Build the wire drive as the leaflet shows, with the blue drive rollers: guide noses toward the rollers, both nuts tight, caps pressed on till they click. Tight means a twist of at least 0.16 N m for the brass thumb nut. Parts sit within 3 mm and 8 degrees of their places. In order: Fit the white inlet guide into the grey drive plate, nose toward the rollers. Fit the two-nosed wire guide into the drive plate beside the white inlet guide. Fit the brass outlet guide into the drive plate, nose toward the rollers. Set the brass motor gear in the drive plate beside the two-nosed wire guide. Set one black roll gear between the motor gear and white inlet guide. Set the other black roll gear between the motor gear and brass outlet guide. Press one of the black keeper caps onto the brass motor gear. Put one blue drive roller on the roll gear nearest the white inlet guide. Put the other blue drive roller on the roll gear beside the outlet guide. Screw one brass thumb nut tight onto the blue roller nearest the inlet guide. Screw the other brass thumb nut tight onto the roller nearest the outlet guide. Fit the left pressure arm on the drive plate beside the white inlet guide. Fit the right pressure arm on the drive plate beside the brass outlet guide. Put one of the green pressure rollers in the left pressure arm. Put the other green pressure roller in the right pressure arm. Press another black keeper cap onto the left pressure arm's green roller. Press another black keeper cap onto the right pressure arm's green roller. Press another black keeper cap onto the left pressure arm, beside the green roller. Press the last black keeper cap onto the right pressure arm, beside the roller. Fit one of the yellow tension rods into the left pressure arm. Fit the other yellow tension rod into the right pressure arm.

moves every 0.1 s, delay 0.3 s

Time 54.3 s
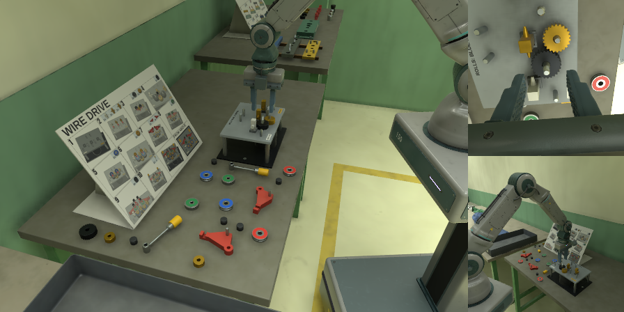C536 R520633496500600500595500470044e580516471

R476500449503540501500
R475500447503545501500
R477500449504547502500
R477500452504547503500
R478500454503547504500
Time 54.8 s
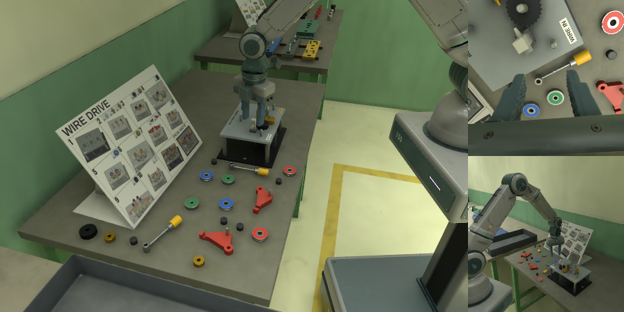C536 R510633476499600504568504427044e575517457

R479500455503548505500
R479500455504548505500
R479500455504547506500
R478500454503547507500
R478500453503548507500
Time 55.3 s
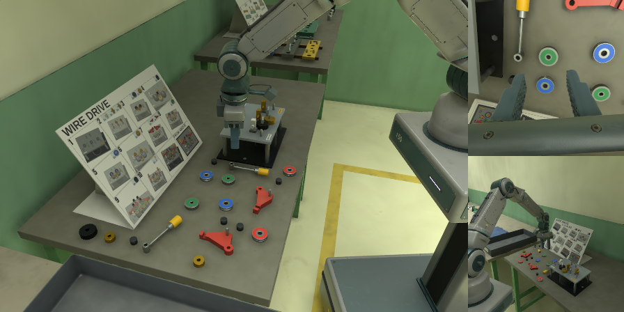C536 R498633450500599511485511402044e569524431

R477500451503547508500
R475501448503545508500
R475500447502542508500
R479501455502533507500
R484501467501522505500
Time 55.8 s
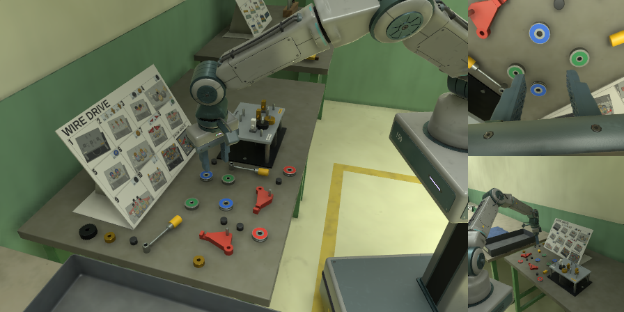C536 R485633424500598517413508451044e566538409

R492500482500511503500
R497500496500504501500
hold
R500500501
hold
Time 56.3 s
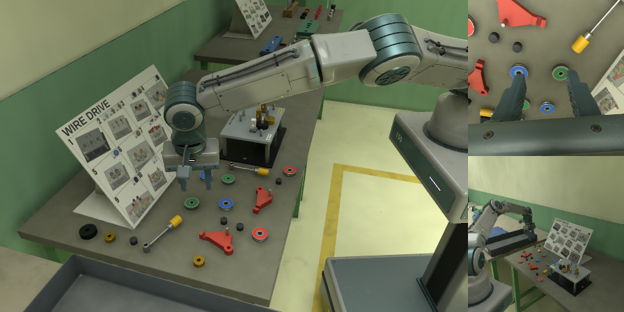C536 R477633405499598520400501494044e562555400

hold
B503500500
B511500500
B523500500
B536500500
B546500500
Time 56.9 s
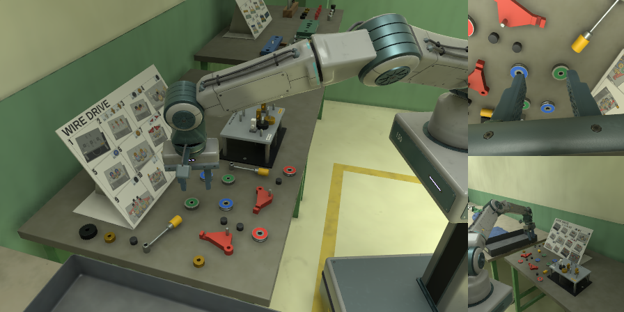C536 R476633406499598520400501494044e562555400

B554500500
B560500500
B563500500
B564500500
B563500501
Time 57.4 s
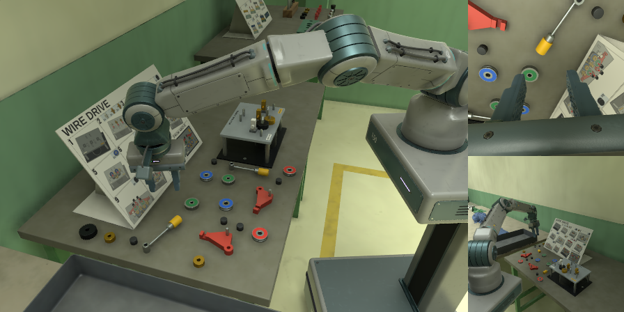C536 R456633405499598520400500494044e541555399

B559500501
B552500501
B543500500
B533500500
B521500500
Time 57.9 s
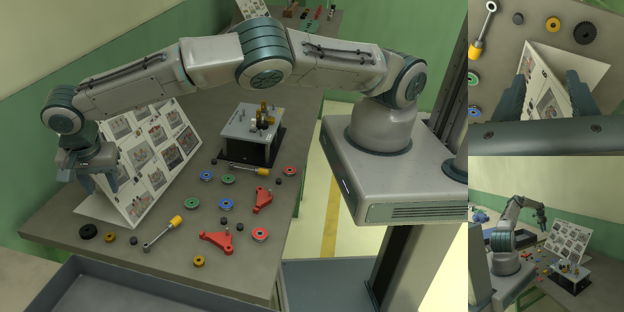C536 R421633403499598520400501494044e507555398

B509500500
hold
hold
hold
hold
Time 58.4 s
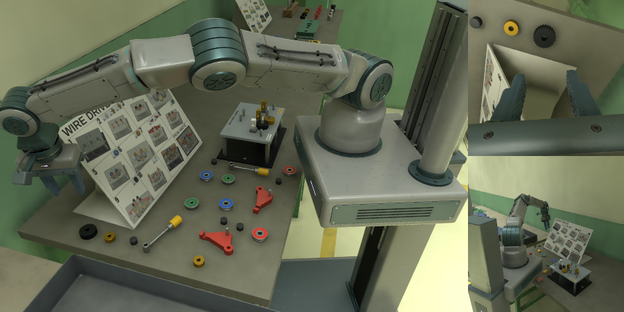C536 R406633402500598520400501494044e492555397

hold
R501511501
R501525501
R500538501
R500544501500500501500
